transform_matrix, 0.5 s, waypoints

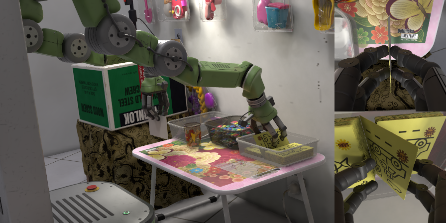R 685 -140 354, 44 13 -89, 0 99 15, 38, tips 18 -27 147, 18 27 147, -18 27 147, -18 -27 147. L 476 247 412, 0 0 -100, -100 0 0, 0, tips 18 6 148, 18 -9 149, -18 -6 149, -18 9 149. Camera -392 -1365 822, 48 85 -21, 85 -51 -10
right matrix: -0.897 -0.002 0.442 0.685 0.063 0.989 0.133 -0.140 -0.438 0.147 -0.887 0.354; gripper: 0.038; thumb: 0.018 -0.027 0.147; index: 0.018 0.027 0.147; middle: -0.018 0.027 0.147; ring: -0.018 -0.027 0.147
left matrix: -0.001 -1.000 -0.001 0.476 -1.000 0.001 -0.003 0.247 0.003 0.001 -1.000 0.412; gripper: 0.000; thumb: 0.018 0.006 0.148; index: 0.018 -0.009 0.149; middle: -0.018 -0.006 0.149; ring: -0.018 0.009 0.149

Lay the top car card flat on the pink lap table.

right matrix: -0.898 -0.002 0.440 0.685 0.013 0.999 0.033 -0.152 -0.440 0.035 -0.897 0.363; gripper: 0.019; thumb: 0.018 -0.017 0.147; index: 0.018 0.017 0.147; middle: -0.018 0.017 0.147; ring: -0.018 -0.017 0.147
left matrix: -0.001 -1.000 -0.002 0.476 -1.000 0.001 -0.003 0.247 0.003 0.002 -1.000 0.412; thumb: 0.018 -0.004 0.144; index: 0.018 0.005 0.143; middle: -0.018 0.006 0.143; ring: -0.018 -0.004 0.143
